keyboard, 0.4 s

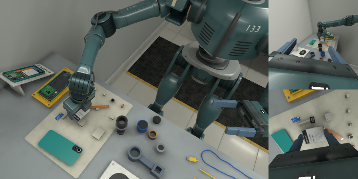R -143 721 403, -14 98 10, 62 0 78, 72. L 313 497 283, -100 7 5, 7 36 93, 110. Base. Camera 773, 9 81 58, 99 -11 0

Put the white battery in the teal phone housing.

R> a55 r1 w73 q3 x2
